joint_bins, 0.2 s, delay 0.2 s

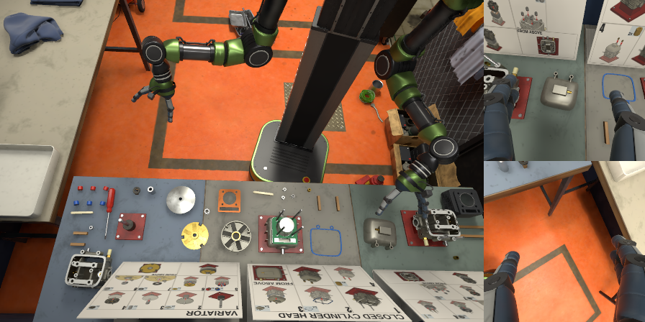R joints 62 6 97 28 -107 32, 363 -613 187, 34 -38 -86, -14 -92 36, 126, tips 0 -75 146, 12 74 147, -12 74 147. L joints 31 -16 111 51 -73 53, 484 337 188, 64 20 -74, 27 -96 -2, 126, tips 0 75 145, 12 -74 147, -12 -74 147. Torso joints 792. Base. Camera 861 -149 1080, -40 -8 -91, -29 96 4

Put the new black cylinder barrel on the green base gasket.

128 128 128 128 128 128 255 128 128 128 128 128 128 128 128 128 157 139 120 129 101 116 255 128 128 128 128 128 128 128 128 128 128 128 128 128
